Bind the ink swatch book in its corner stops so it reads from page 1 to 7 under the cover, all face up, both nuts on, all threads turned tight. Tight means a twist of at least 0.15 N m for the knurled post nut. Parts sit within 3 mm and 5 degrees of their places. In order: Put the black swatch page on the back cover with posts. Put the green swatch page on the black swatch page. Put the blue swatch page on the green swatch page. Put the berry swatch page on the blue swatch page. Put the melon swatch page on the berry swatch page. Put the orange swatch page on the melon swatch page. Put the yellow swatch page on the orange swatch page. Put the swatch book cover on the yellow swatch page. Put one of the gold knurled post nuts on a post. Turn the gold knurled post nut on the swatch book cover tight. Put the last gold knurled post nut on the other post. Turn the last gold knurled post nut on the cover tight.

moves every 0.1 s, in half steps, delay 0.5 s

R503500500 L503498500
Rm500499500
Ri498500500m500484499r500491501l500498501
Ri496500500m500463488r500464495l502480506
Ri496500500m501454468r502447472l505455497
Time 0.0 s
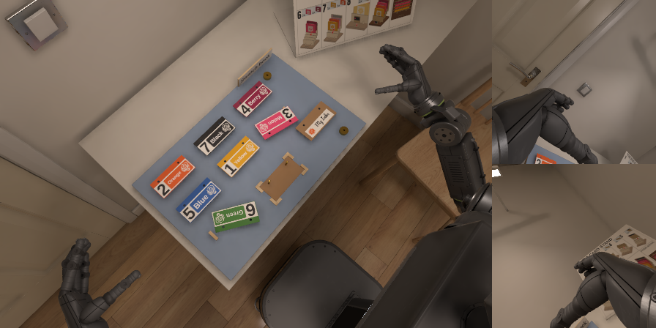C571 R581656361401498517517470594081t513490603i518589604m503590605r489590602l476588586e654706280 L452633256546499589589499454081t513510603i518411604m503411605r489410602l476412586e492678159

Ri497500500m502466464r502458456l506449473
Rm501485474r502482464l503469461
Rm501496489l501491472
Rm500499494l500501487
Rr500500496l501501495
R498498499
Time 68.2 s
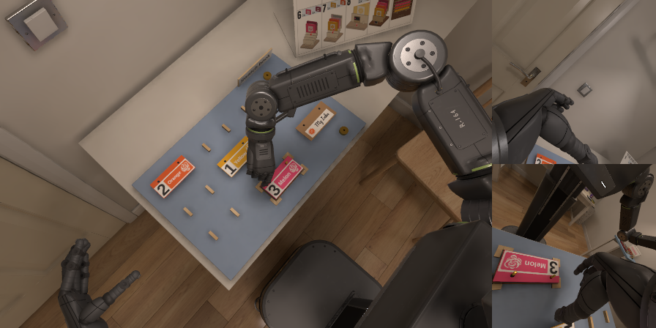C571 R514696315489599500516502401043t512501605i512577605m505536562r492534555l482533550e582627344 L451633256546499589589499454081t513510603i518411604m503411605r489410602l476412586e492677159

R464498500498550493500e492510497
R466498499496550495500e492506497
R466498499496550495500
R467498500495550494500
R466498502495550494500
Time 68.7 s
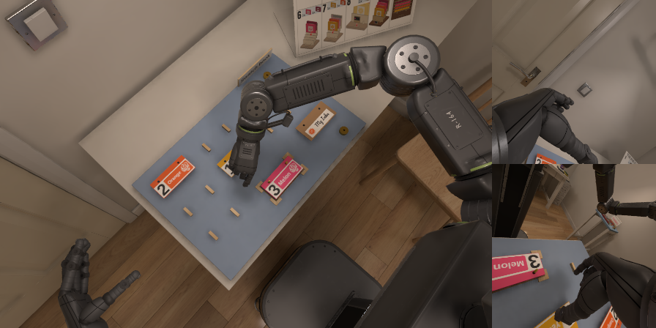C571 R506696315496600503480502402043t512501605i512577605m505536562r492534555l482533550e580630344 L451633256546499589589499454081t513510603i518411604m503411605r489410602l476412586e492677159

R466498502494550495500
R466500502495550496500
R467500500494550495500e487494490
R467498500494550495500e484490488
R467498500492550497500
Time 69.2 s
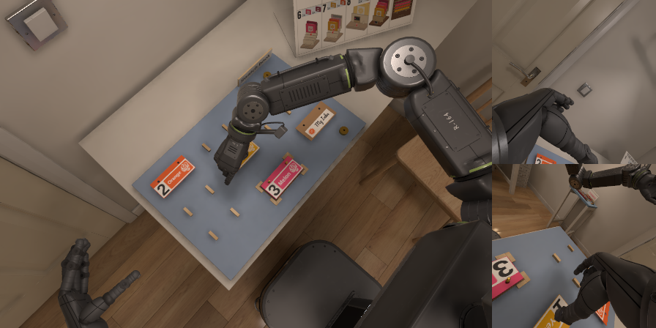C571 R499696314502600501448502415043t512501605i512577605m505536562r492534555l482533550e578629343 L451633256546499589589499454081t513510603i518411604m503411605r489410602l476412586e492677159

R464498500494550498500
R467498500494550498500
R466498502492550497500e479486481
R467498500491550498500
R466500502491550498500
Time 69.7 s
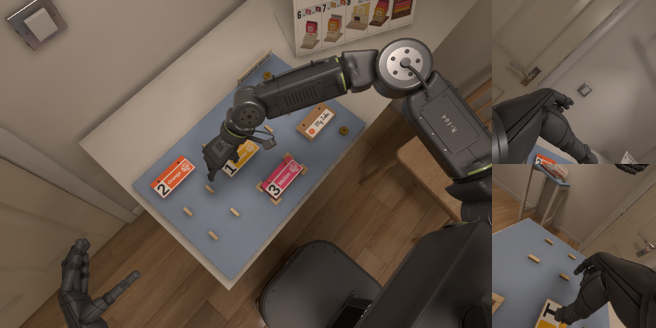C571 R491696314506600495421502439043t512501605i512577605m505536562r492534555l482533550e575628341 L451633256546499589589499454081t513510603i518411604m503411605r489410602l476412586e492677159

R464498500492550501500e472478471
R463498502492552501500e470482470
R464498500492552501500e470486470
R463500499492552501500e467490467
R463500499493550502500e465490463
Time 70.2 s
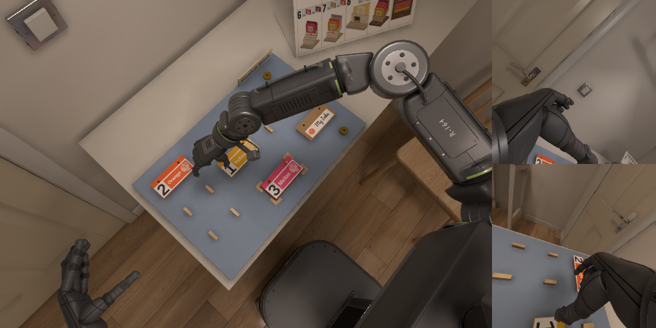C571 R484696314506599488405502470043t512501605i512577605m505536562r492534555l482533550e571624337 L451633256546499589589499454081t513510603i518411604m503411605r489410602l476412586e492677159

R460502500492550504500e463492459
R459502501492550504500e462498458
R457504500492550504500e460508460
R456508499492550504500e461520462
R454516497494552505500e462532464
